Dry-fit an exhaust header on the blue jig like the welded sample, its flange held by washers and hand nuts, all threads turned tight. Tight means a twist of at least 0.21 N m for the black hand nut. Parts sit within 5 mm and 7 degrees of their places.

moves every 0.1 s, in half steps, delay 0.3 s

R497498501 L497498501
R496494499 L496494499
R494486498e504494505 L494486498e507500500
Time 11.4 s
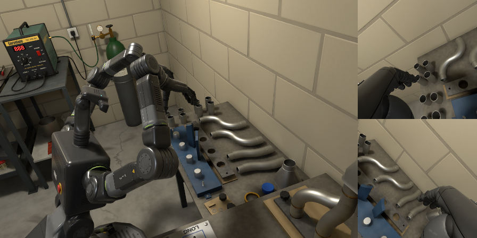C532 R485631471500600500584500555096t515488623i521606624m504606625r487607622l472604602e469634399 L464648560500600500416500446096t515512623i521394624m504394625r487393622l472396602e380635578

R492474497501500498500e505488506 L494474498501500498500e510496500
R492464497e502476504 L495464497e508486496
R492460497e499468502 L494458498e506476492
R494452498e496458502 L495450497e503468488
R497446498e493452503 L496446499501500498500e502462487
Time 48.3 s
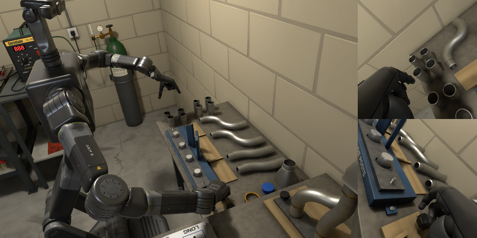C532 R512716432512597522544475586041t515508618i515586619m506543574r491540566l479539560e436637374 L467678591499600500405499469072t515512623i516394624m506456574r490460566l479461560e375623622

R498464499500502500500e501468484
R502454497498508503500t500499500
R501462496493514507500t501503497i500497496
R500472490488522511500t502510488i501492488
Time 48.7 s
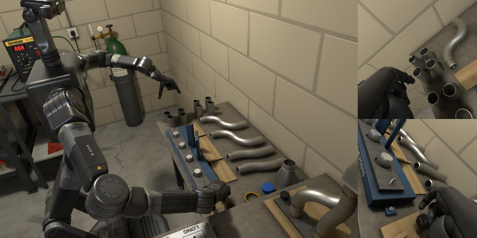C532 R512714432512597522544475586043t514506619i515586619m506543574r491540566l479539560e437634373 L467678591499600500405499469072t515512623i516394624m506456574r490460566l479461560e375624622

R501480484485530514500t502513488i502489489
R502484479485534514500t501511491i501489493
R500488478487534513500t501509497i501490498
R497492479488536511500t501511500i501489500
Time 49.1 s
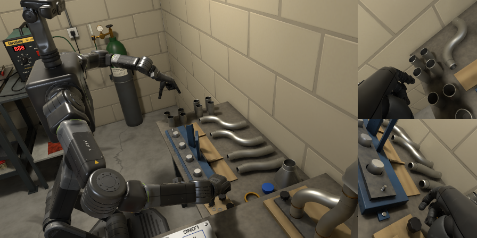C532 R512708430508598515555483582034t516513612i516580612m506543574r491540566l479539560e438625370 L467678591499600500405499469072t515512623i516394624m506456574r490460566l479461560e375623622

R496496478489538512500t501509500i501495500
R492502480490540510500t500504500i500499500
R490510483492540509500t500497499i501497499m500500499r500500499l500500499
R488518489492540504500t500495500i500498500m500500501r499500500l499500500
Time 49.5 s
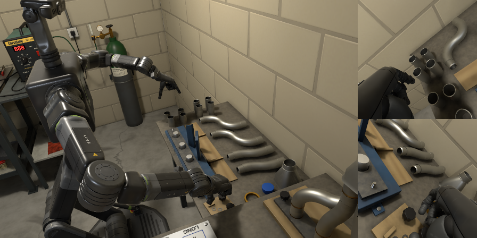C532 R512706425502600505574495567014t517526607i517567608m506543574r491540566l479539560e439618368 L467678591499600500405499469072t515512623i516394624m506456574r490460566l479461560e375623622

R488520497494540501500t500501500l499500500
R489522502497540501500m500500501l500500501
R492524504498538499500t500504500l501500500
R495522504499534497500t500501499i500497499m500500499r500500499
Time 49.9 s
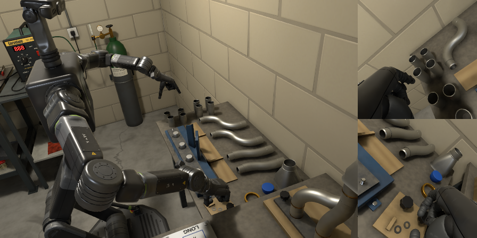C532 R509709422498600499589502545014t517525606i518564608m507543574r490540566l478539559e438620368 L467678591499600500405499469072t515512623i516394624m506456574r490460566l479461560e375623622

R494520505501528496500t500501500i500499500r501500500
R495518504501520496500t500501499i500498499
R496518502501514496500t501501500i500501500
Rm500500501
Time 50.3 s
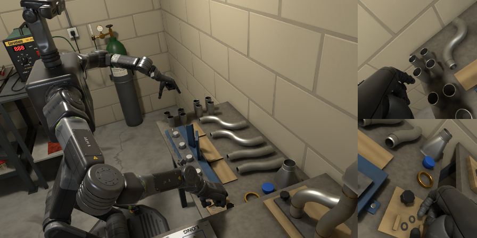C532 R508713423498600499598502522009t517529606i518563608m507543574r490540566l479539560e437625369 L467678591499600500405499469072t515512623i516394624m506456574r490460566l479461560e375623622

R500504500500502500500
Rr499500500
hold
hold
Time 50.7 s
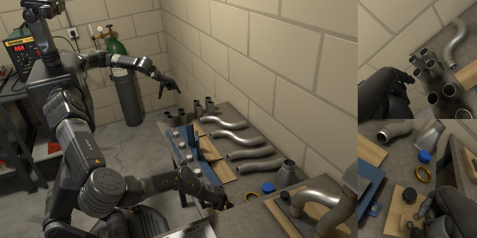C532 R508716423501600500599500513008t518530606i518564608m507543574r491540566l479539560e437628370 L467678591499600500405499469072t515512623i516394624m506456574r490460566l479461560e375623622

R499510502
R499520502e507508507
R497526501
R500524500
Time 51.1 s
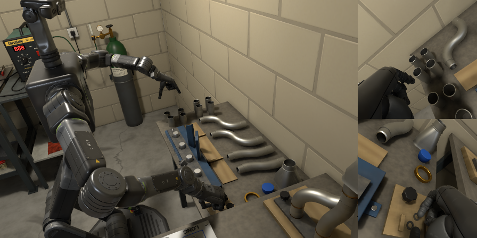C532 R508717423500600500599500514009t518530606i518564608m507543575r490540566l479539560e437628370 L467678591499600500405499469072t515512623i516394624m506456574r490460566l479461560e375623622

R498516499
hold
hold
Rt499500500
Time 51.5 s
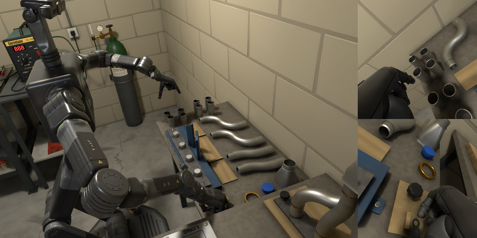C532 R508722423500600500599500514008t518530606i518563607m507543575r490540566l479539560e438630372 L467678591499600500405499469072t515512623i516394624m506456574r490460566l479461560e375623622

Ri499501501
hold
Ri499501502
Rt500505500i500496501
R498502499
Ri500495500
Ri500496500
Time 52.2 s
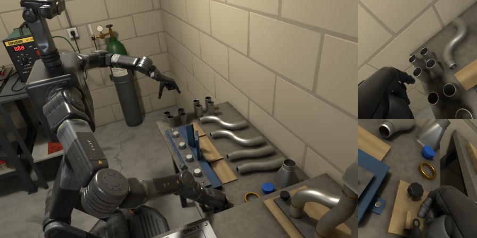C532 R508722423501600500599499514007t517531606i518563608m507543575r490540566l479539560e438630372 L467678591499600500405499469072t515512623i516394624m506456574r490460566l479461560e375623622

Rt500498500i500499500
Rt501501498i501498498m500500497r500501498l500500498
Ri501498498r500500497
R497500501t501503499i501496499m500500497l501500497
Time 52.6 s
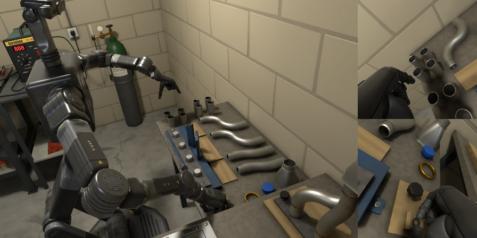C532 R508722423500600500599500514003t517534607i518559608m507543575r490540566l479539560e438630372 L467678591499600500405499469072t515512623i516394624m506456574r490460566l479461560e375623622

Rt500503499m500500497r500500497
Rm500500497r500500497l501501497
Ri500496499m500500497
R499498502m500500497r500500497l500500498
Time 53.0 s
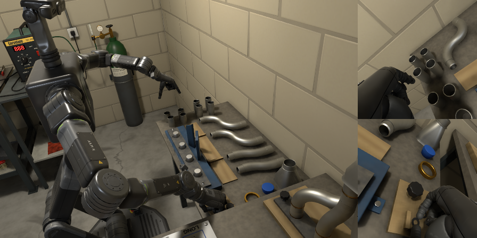C532 R508722423500600500599500514003t518533606i519559607m507543571r490540563l479539557e438630372 L467678591499600500405499469072t515512623i516394624m506456574r490460566l479461560e375623622

R495484507m500500497l500500498
R491468513
R484456535499496497500m500501498r500501498l500501499
R472456556498492496500
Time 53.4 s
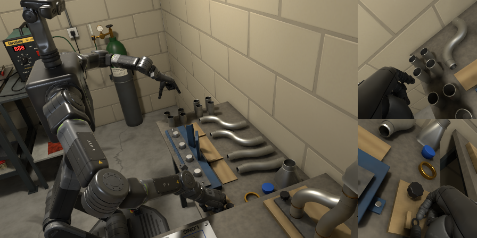C532 R507721423500600500599500514003t518533606i518558608m507543567r490540560l479540554e438630371 L467678591499600500405499469072t515512623i516394624m506456574r490460566l479461560e375623622

R461458578498486496500t500502499i501497498r500502499
R457460592498482496500m500500501r500501501
R454462599497478493500m500500502l500500501
R454464602497476493500i500498499r500500502
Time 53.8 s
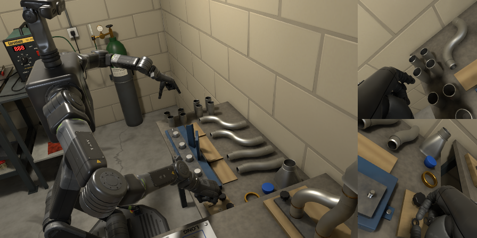C532 R502713433502600499598498519003t518533606i518558608m507544565r490541558l478540553e438628371 L467678591499600500405499469072t515512623i516394624m506456574r490460566l479461560e375623622

R453466604498476496500m500500502l501500501e525530531
R456468603498478496500e530532538
R458470604498478496500
R457474606498478496500
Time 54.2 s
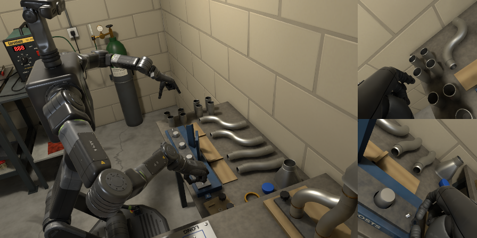C532 R493706453506600498594495534003t518533606i518558608m507544567r490542560l478540554e441634375 L467678591499600500405499469072t515512623i516394624m506456574r490460566l479461560e375623622

R458476607498476499500
R458478607498476499500
R462480609500478500500e538540579
R463484611500480500500e538536586
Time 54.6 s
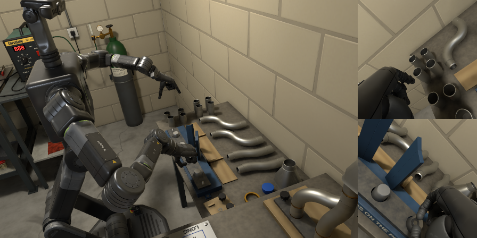C532 R485701474509600497588493548003t518533606i518558608m507544568r490542560l479541554e447642386 L467678591499600500405499469072t515512623i516394624m506456574r490460566l479461560e375624622

R466488610499480502500
R466490610501480503500
R469494609501480503500
R470496611501482503500e523520601
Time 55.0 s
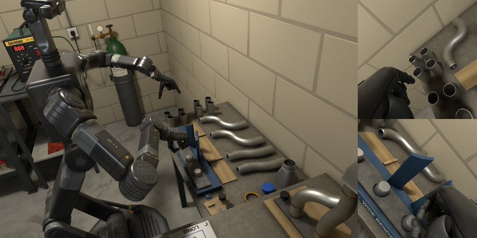C532 R477697496509600498580494560003t518533606i518558608m507544568r490542560l479541554e454650403 L467678591499600500405499469072t515512623i516394624m506456574r490460566l479461560e375623622

R472502612501482506500e519514603
R475506611501484506500e514510604
R480512610501484506500
R483518610501486506500
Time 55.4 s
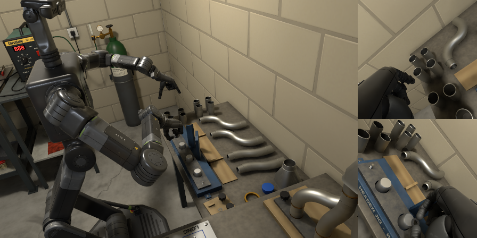C532 R471697519507600499571496570003t518533606i518558608m507544568r490542560l479541554e459655423 L467678591499600500405499469072t515512623i516394624m506456574r490460566l479461560e375623622

R486524602503488507500t499502499i501496498
R490528593503490507500t499503499m500500499
R497532575501492506500r500500499
R499534558t500504498i501495497m500500498r500500498l500500499
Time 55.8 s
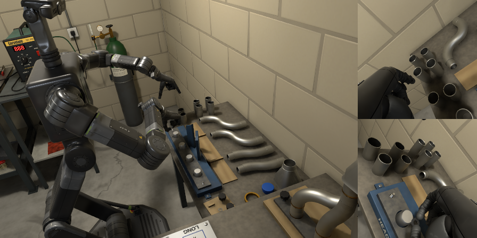C532 R468701541502600499564499577003t518533606i518558608m507544568r490542560l479541554e458656443 L467678591499600500405499469072t515512623i516394624m506456574r490460566l479461560e375624622

R500534536502498501500m500500498
R500528522i500495498r499501498e491502523
R500516507i500496498
Rt500503499i500497499
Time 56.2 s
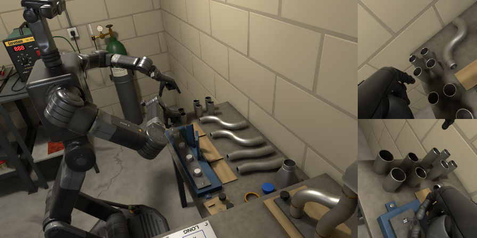C532 R467708554500600499561501579003t517533607i519558607m507544566r490542559l479541553e455657455 L467678591499600500405499469072t515512623i516394624m506456574r490460566l479461560e375624622

Rm500500501r500500501
R499498497m500500502r500499502l500500501
hold
hold
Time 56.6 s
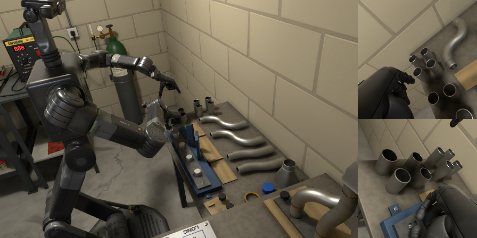C532 R467710555500600500561500580003t517533607i518558608m507544565r490542558l478541553e455657456 L467678591499600500405499469072t515512623i516394624m506456574r490460566l479461560e375624622

R501498498499500502500
R501500498498500503500
R504500498497500505500
R502500497495500507500
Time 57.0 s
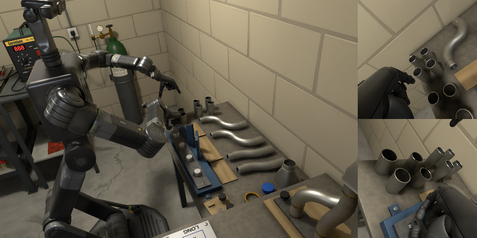C532 R467710555499600499561501579003t517533607i518558608m507544567r490541560l478541554e455657456 L467678591499600500405499469072t515512623i516394624m506456574r490460566l479461560e375624622

R502500497495500507500
R501502498497500505500
R501504498
R499506497499500502500
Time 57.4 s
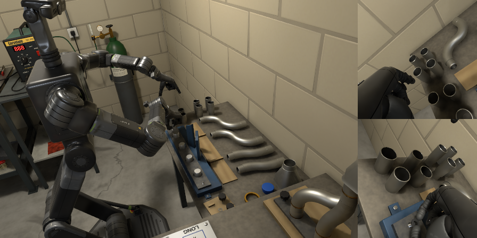C532 R468711555495600496561506579003t517533607i518558608m507544567r490541560l478541554e455656458 L467678591499600500405499469072t515512623i516394624m506456574r490460566l479461560e375624622

R499508497
R498508499
R498508499
R499508497
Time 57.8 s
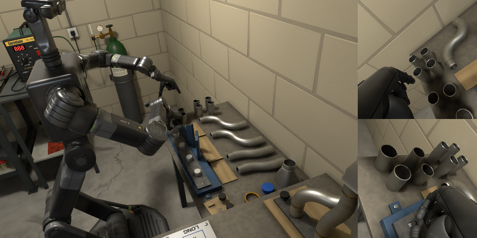C532 R468712555494600495560508579003t517533607i518558608m507544567r490541560l478541554e455656458 L467678591499600500405499469072t515512623i516394624m506456574r490460566l479461560e375624622

R499510497
hold
R497502498
hold
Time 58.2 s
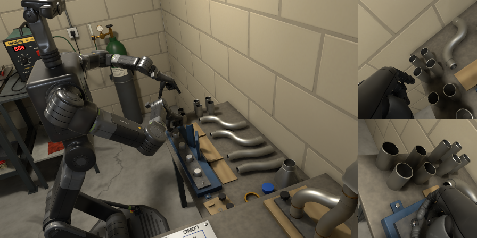C532 R468715555494600495560508579003t517533607i518558608m507544567r490541560l478541554e454657459 L467678591499600500405499469072t515512623i516394624m506456574r490460566l479461560e375624622

hold
hold
hold
hold
R499498494
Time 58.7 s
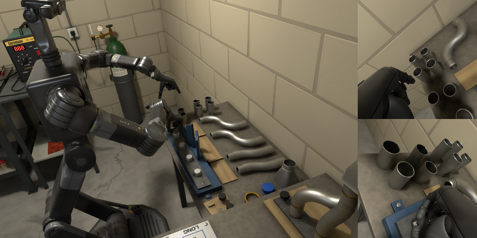C532 R468715555494600495560507579003t517533607i518558608m507544567r490541560l478541554e454657459 L467678591499600500405499469072t515512623i516394624m506456574r490460566l479461560e375624622

hold
hold
hold
Rt500501499i500498499
Rt500499500i500499500
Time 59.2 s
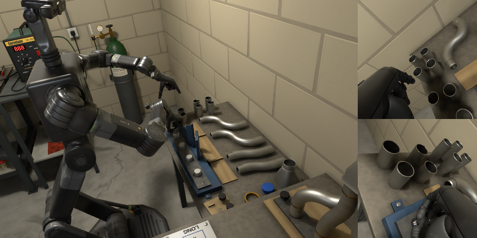C532 R468715555494600495560507579003t517534607i518558608m507544567r490541560l478541554e454657458 L467678591499600500405499469072t515512623i516394624m506456574r490460566l479461560e375624622

Ri500501500
Rt500498500i500502500
Rt500497500i500503500
Rt500496500i499504500
Rt500498500i499504500
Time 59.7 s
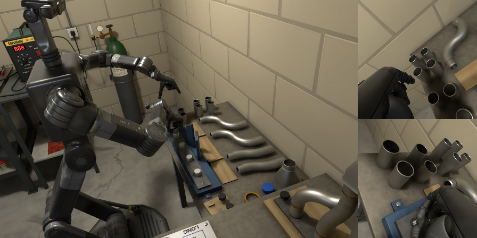C532 R468715555494600495560508579003t517533607i518559608m507544567r490541560l478541554e454657458 L467678591499600500405499469072t515512623i516394624m506456574r490460566l479461560e375624622

Ri499504500
hold
Ri500502501
R500490500 L503494492502504501500t500495501i499505501
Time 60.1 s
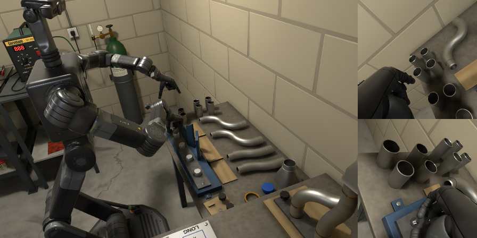C532 R468715555494600495560508579009t517530607i518562607m507544567r490541560l478541554e454657458 L467678591499600500405499469072t515512623i516394624m506456574r490460566l479461560e375624622

R500476500 L511490483503508502500t500489502i499511502
R500462493t500494501i499506500m500500503r500500502l500500502 L522496474506514502500t500489501i500511501
R497454476501502498500t499489501i498511499m500499505r500498503 L530508467511520502500t500487500i500512500
R493452454502504497500t498484504i497515503m500499505r500498503 L533520462513524502500t500490500i500511500
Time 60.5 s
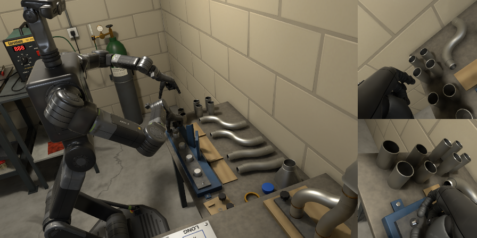C532 R468713555494600495560507579009t517530607i518565608m507544567r490541560l478541554e455657458 L468677590498600501404498472064t515507624i515400625m506456574r490460566l479461560e377624621

R488456429506506495500t497483510i498517511m499500504r500499503l500500502e516502426 L534530460515528503500t500489500i500510500
R487464406508510491500t498488510i499511511e509506405 L530538463519530501500t500490500i500511500m500500499r500500499l500500499
R488470393510512490500i500506507r500500502e501510389 L528544466522532500500t500499500i500502500m500501500r500501500l500499500
R493474386511514488500t499498503m500500501r500500502l501500501e491508385 L521548473523532499500t500497500i500505500r500501500l500499500
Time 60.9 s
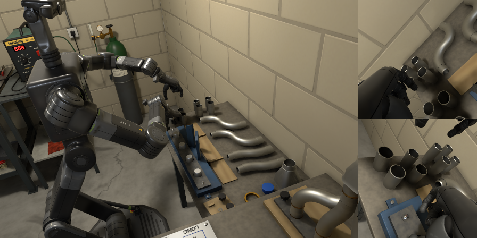C532 R467705547496600498562504578033t515514612i515580613m507543573r490539563l478540556e458656449 L475681584497600509401498487043t515493625i515414625m506456574r490460566l479461560e385628618

R500478384511514488500t500499501e486502382 L514550483521530497500t500501500i500498500m500500501r500500501l500500501
R507482384510516490500t501500500r500501501e479494382 L510548492521526495500t500499500
R513486385508516491500l500499501e474486383 L507542497516522494500
R519490384507516490500e471478383 L503538502512516496500
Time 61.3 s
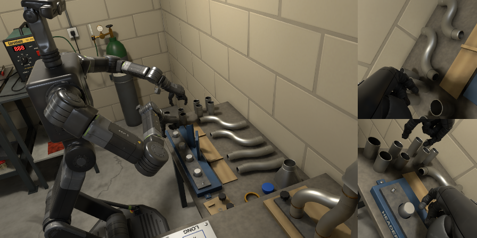C532 R466699525504600505569493572043t514508619i515587620m506544574r490540566l478540558e457658426 L480691579501597524400499509035t515488625i515420625m506457574r490460566l479460560e391632615

R523494385507516490500e467470385 L499532504509510497500
R526496387507516490500l501500501e464462390 L499524504
R532496389506516492500l501500501 L501510503501502498500
R537500389506516492500
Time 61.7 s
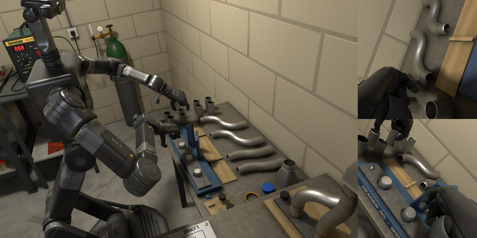C532 R470697503512599510576484563042t515508618i515587620m506544574r490540566l478539559e451654403 L481699580507594533402500520037t515489625i515418625m506456575r490460567l479461560e391635613

R542502393505516493500
R545506395503516495500
R550506398503516495500
R554508399503516495500e474440446
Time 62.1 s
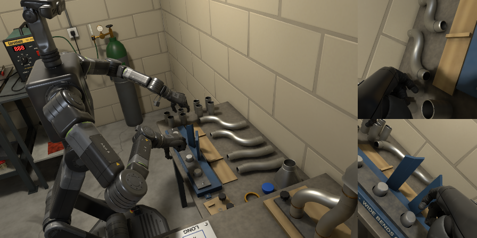C532 R478697481519597513582478553042t515508618i515587620m506544574r490540566l479539560e443644383 L481701580508594534402500521037t515489625i515418625m506456575r490460567l479461560e391636613

R559510400502516497500
R563512405501516498500
R566514407499516497500
R568516411498516499500
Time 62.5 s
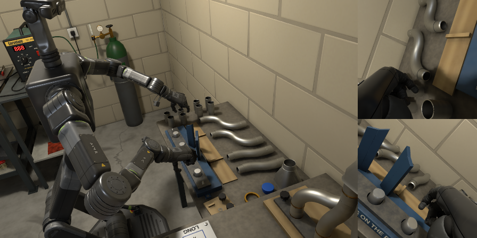C532 R489699461523597513586474544042t515508618i515587620m506544574r490540566l479539560e437632372 L481701580508594534402500521037t515489625i515418625m506456575r490460567l479461560e391636613

R570520412498514499500
R571520418500512500500
R569522424499512502500
R567520434
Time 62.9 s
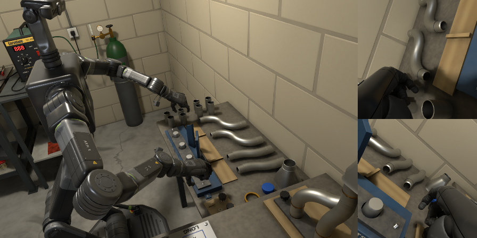C532 R503703442524596510590474534042t515508618i515587620m506544574r490540566l479539560e434626368 L481700580508594534402500521037t515489625i515418625m506456575r490460567l479461560e391636613

R561520447498504499500
R548520458
R536518469
R521514483e512504508
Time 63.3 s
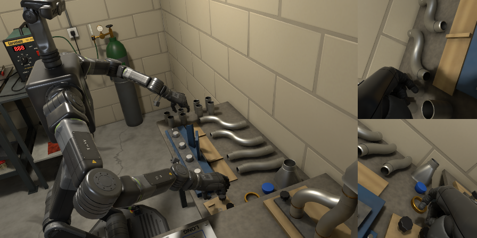C532 R516707429524597508592475530042t515508618i515587620m506544574r490540566l479539560e435626368 L481700580508594534402500521037t515489625i515418625m506456575r490460567l479461560e391636613

R509506494
hold
hold
hold
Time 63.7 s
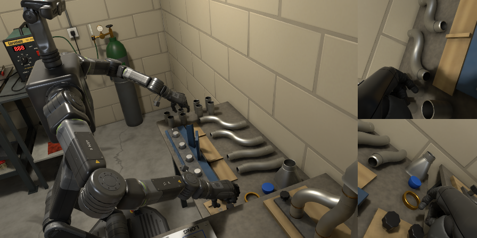C532 R522711424525597508592474530042t515508618i515587620m506544574r490540566l479539560e437627370 L481701580507594534402500521037t515489625i515418625m506456575r490460567l479461560e391636613

hold
hold
R498498503 L498498503
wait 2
R499496502
hold
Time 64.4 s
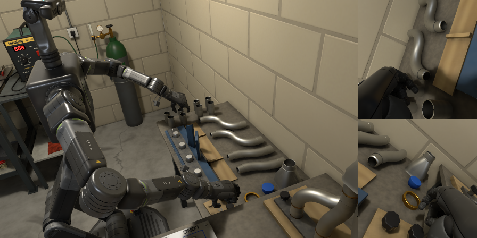C532 R521711424525597508592474529042t515508618i515587620m506544574r490540566l479539560e437628370 L481700581507594534402500521037t515489625i515418625m506456575r490460567l479461560e391636613

hold
R502506501 L501512506
R503514502 L503524509t500498500i500503500
R502518504 L504534512t500496500i500505500
R502518504 L503534514i500505500
R502516501 L501532513t500496500i500505500
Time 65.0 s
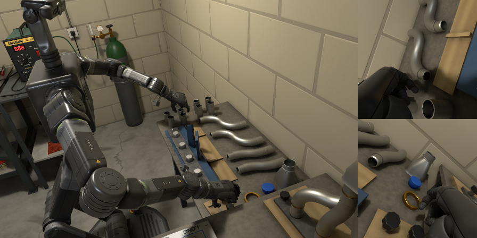C532 R522711425525597508592474530042t515508618i515587620m506544574r490540566l479539560e438629371 L482702581507594534402500521037t515489625i515418625m506456575r490460567l479461560e391637613

R499514502 L500526510t500496500i500505500
R492506502 L501514506t500496500i500505500
R486502503 Lt500496500i500505500
R481500504 Lt500496500i500505500
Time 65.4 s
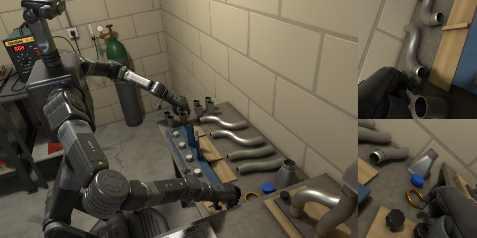C532 R522715425525597508592474530042t515508618i515587620m506544574r490540566l479539560e438632372 L482709583507594533402500521029t515484625i515424625m506456575r490460567l479461560e391639611

R476500503t500498501 Lt500495500i500505500
R476500503 Lt500495500i500505500
R481500504 L497496501t500496499i500503499r500500499l500500499
R488502504t501497500 L497484501t500489497i501511497m500500497r500500497l500500498
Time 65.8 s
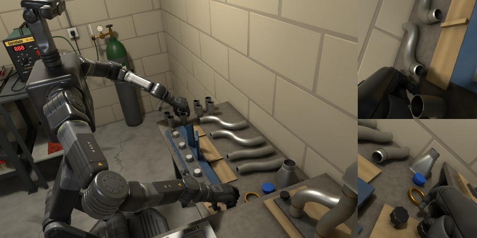C532 R520716426525597508592474530041t515509618i515587620m506544574r490540566l479539560e436632371 L483710584508594534402500521022t515480625i515429625m506456574r490460567l479461560e391639611

L498468499501502498500t501482495i502518495l501500497
L498452489501510496500t502480495i503519495m500500497r500500497
L493442476501516496500i503520494m500500497r500500497l501499497e493470517
L486436454501522496500m500500497r500500497e493468517
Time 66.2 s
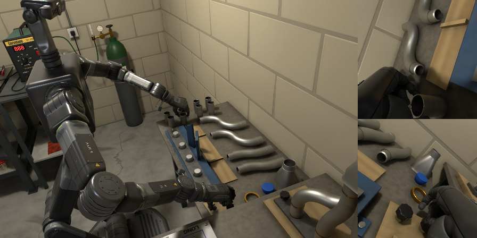C532 R517716426525597508592474529042t515508619i515587620m506544574r490540566l479539560e435631370 L482708584508594534402500521019t515478624i515431625m506456573r490460565l478461559e390638612

L481434436502528494500t501480495m500500497r500500497l500500498
L478440422502534494500m500500497r500500497l500500498
Rt499497500 L479446413502538494500
L482456410501540496500m500500497r500499497l500499498
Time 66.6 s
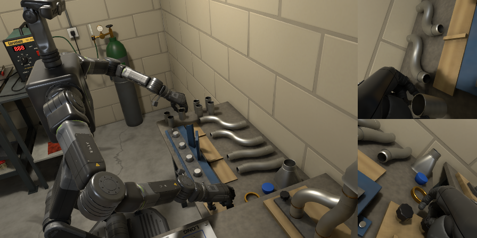C532 R517716426525597508592474529043t516508618i515587620m506544574r490540566l479539560e435631371 L481697577515593533406503533018t515477624i515432625m506456569r490460561l479460555e389633615

L486462411499540497500
L489470413500540500500t502480495m500500497l500499498
L492476412502540501500e542486488
L497484413501540503500m500499498r499499499
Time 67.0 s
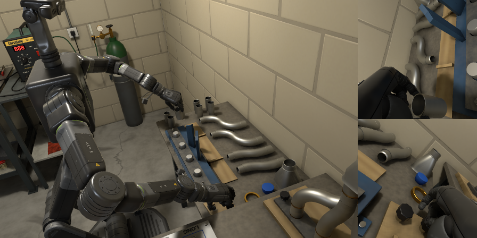C532 R517716426525597508592474529043t515507618i515587620m506544574r490540566l479539560e435631371 L477687560527592529418506556018t515477624i515432625m506456566r490460558l479460553e391631615

L498490414501540503500
L501498413501538506500
L503504415503538507500r500498499l500499499
L506512420503536507500
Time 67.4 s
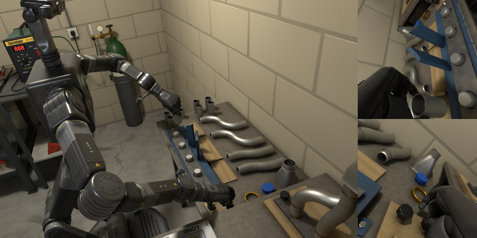C532 R517716426525597508592474529043t515507618i515587620m506544574r490540566l479539560e435631371 L477683542533592521436505577019t515477624i515432625m506456563r490459557l478459552e400629612

L508520428501534506500
L509528441501528506500
Rt499498501 L509534455502520504500
L506534473501512503500
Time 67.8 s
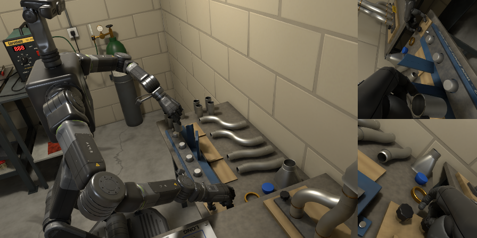C532 R517716426524597508592474529043t515507618i515587620m506544574r490540566l479539560e435631371 L478685525534593514458501591019t515477624i515432625m506455563r490457556l478458551e412628604

L502530487e510510485
L499518497e503506495
L498506499e501502498
hold
